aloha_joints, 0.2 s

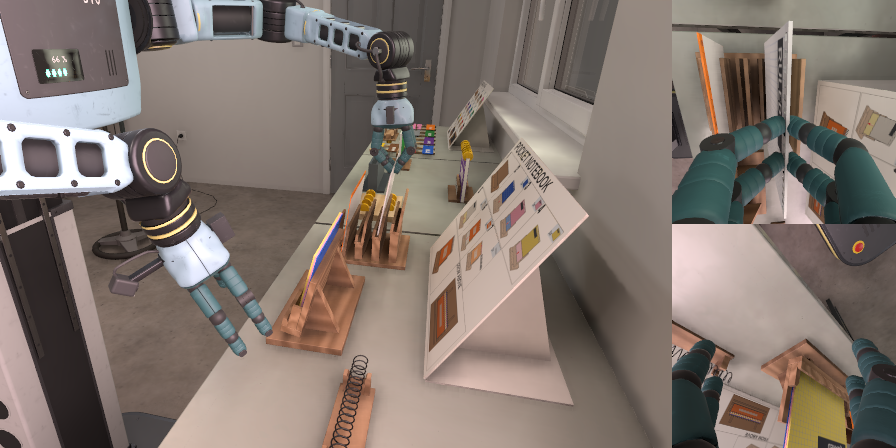R joints 73 56 -105 131 -131 57 127, 366 -104 111, 25 28 -93, -75 66 0, 112, tips 19 -66 131, 19 66 131, -19 66 131, -19 -66 131. L joints 98 60 -108 90 -89 74 31, 528 338 200, 10 0 -100, 100 1 10, 0, tips 19 6 130, 19 -5 129, -19 -5 130, -19 6 130. Torso joints 738. Base. Camera 603 -532 434, -20 90 -39, 97 23 1
[1.709, 1.043, -1.892, 1.576, -1.553, 1.285, 0.540, 0.00, 0.019, 0.006, 0.130, 0.019, -0.005, 0.129, -0.019, -0.005, 0.130, -0.019, 0.006, 0.130, 1.272, 0.981, -1.837, 2.294, -2.287, 0.995, 2.224, 1.00, 0.019, -0.066, 0.131, 0.019, 0.066, 0.131, -0.019, 0.066, 0.131, -0.019, -0.066, 0.131, 0.738, 0.000, 0.000, 0.000]

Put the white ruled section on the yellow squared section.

[1.801, 0.977, -1.869, 1.503, -1.445, 1.453, 0.513, 0.00, 0.019, -0.019, 0.112, 0.019, 0.030, 0.101, -0.019, 0.031, 0.099, -0.019, -0.031, 0.099, 1.272, 0.982, -1.837, 2.296, -2.288, 0.995, 2.224, 1.00, 0.019, -0.066, 0.131, 0.019, 0.066, 0.131, -0.019, 0.066, 0.131, -0.019, -0.066, 0.131, 0.738, 0.000, 0.000, 0.000]
